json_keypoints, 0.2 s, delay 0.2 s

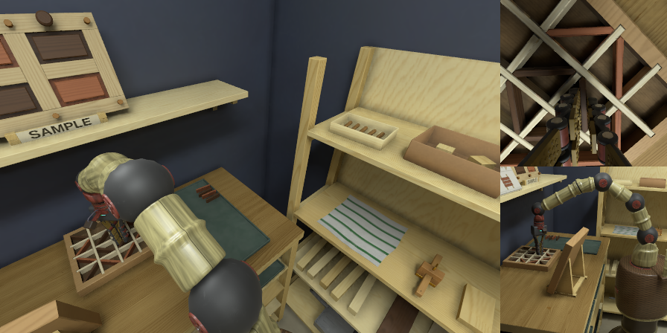R 695 -134 51, -1 0 -100, -91 -42 1, 7. Base. Camera 21 113 771, 38 -71 -59, -88 -48 0
{"arm": {"points": [695.9, -133.5, 170.7, 707.3, -128.0, 50.6, 682.6, -139.3, 50.8]}, "base": [0.0, 0.0, 0.000]}

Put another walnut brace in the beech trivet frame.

{"arm": {"points": [695.8, -133.7, 168.0, 714.1, -125.1, 47.9, 675.6, -142.7, 48.2]}, "base": [0.1, -0.1, 0.000]}
